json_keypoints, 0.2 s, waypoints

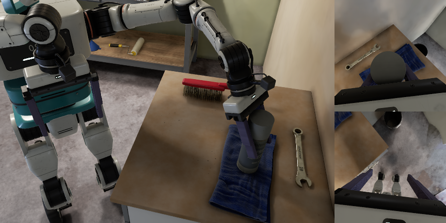R 440 19 1103, 0 0 -100, 0 -100 0, 128. L 668 452 1009, 46 15 -87, 32 -95 0, 62. Camera 1012 -12 1620, -65 34 -68, 46 89 0
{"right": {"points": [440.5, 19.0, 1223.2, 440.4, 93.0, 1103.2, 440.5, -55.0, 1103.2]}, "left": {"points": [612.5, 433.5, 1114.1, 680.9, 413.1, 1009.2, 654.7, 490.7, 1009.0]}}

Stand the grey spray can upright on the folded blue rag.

{"right": {"points": [440.0, 18.5, 1223.5, 440.0, 92.6, 1103.5, 440.1, -55.4, 1103.4]}, "left": {"points": [611.3, 433.0, 1112.1, 677.3, 419.1, 1007.2, 655.6, 483.7, 1007.1]}}
